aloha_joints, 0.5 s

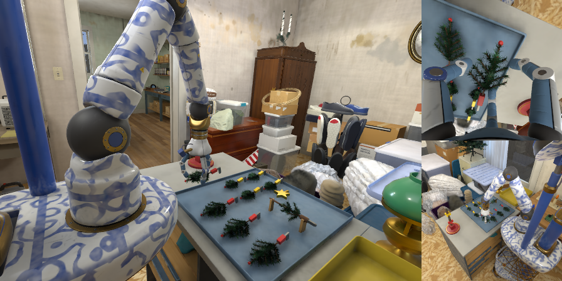R joints -20 26 6 127 -6 27 -48, 389 149 100, 0 0 -100, 20 98 0, 75, tips 0 -47 146, 37 22 146, -40 24 147. Torso joints 578. Base. Camera 7 -445 456, 56 77 -29, 82 -58 5
[-0.342, 0.459, 0.098, 2.215, -0.109, 0.469, -0.843, 0.53, 0.000, -0.047, 0.146, 0.037, 0.022, 0.146, -0.040, 0.024, 0.147, 0.578, 0.000, 0.000, 0.000]

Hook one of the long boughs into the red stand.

[-0.347, 0.463, 0.098, 2.212, -0.110, 0.471, -0.840, 0.42, 0.000, -0.040, 0.146, 0.030, 0.017, 0.145, -0.032, 0.017, 0.145, 0.578, 0.001, 0.021, 0.000]
